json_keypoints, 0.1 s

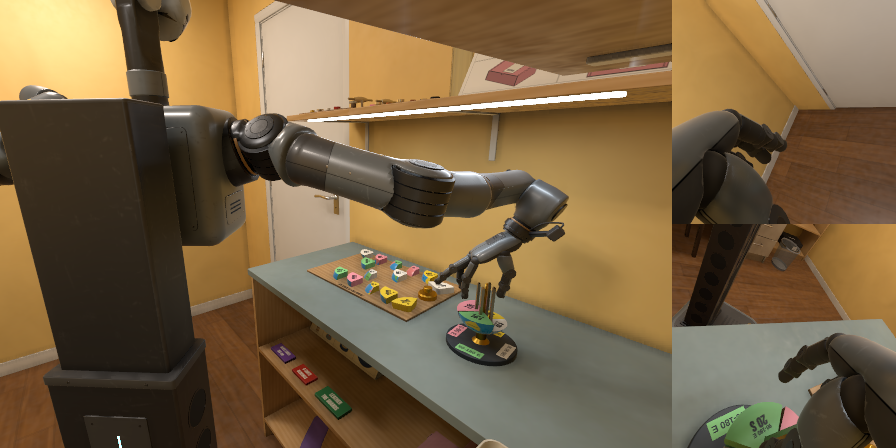R 120 -674 159, -2 -7 -100, 18 98 -7, 87, tips 17 21 123, 28 97 125, 6 153 101, -17 98 121. L 416 443 408, 0 -1 -100, -100 -1 0, 96, tips 17 13 122, 29 -106 123, 6 -107 125, -18 -107 121. Base. Camera -580 -383 495, 97 6 -25, 6 -100 -1
{"right": {"points": [122.5, -666.3, 278.6, 110.5, -726.7, 162.6, 129.4, -621.7, 155.3], "thumb": [16.9, 21.4, 123.5], "index": [28.1, 96.7, 124.6], "middle": [5.6, 152.9, 101.2], "ring": [-17.2, 97.9, 121.1]}, "left": {"points": [416.7, 444.6, 527.6, 358.3, 442.9, 407.8, 474.3, 443.8, 407.4], "thumb": [16.9, 12.7, 122.0], "index": [29.1, -106.0, 123.5], "middle": [5.6, -106.9, 124.6], "ring": [-18.0, -107.0, 121.0]}, "base": [0.0, 0.0, 0.000]}

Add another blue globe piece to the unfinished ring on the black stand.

{"right": {"points": [132.1, -659.2, 311.6, 113.5, -717.8, 195.4, 142.5, -614.6, 188.3], "thumb": [16.3, 20.5, 122.9], "index": [28.2, 97.3, 124.9], "ring": [-17.3, 97.8, 121.1]}, "left": {"points": [416.6, 444.8, 527.6, 358.2, 443.0, 407.9, 474.2, 443.9, 407.4]}}
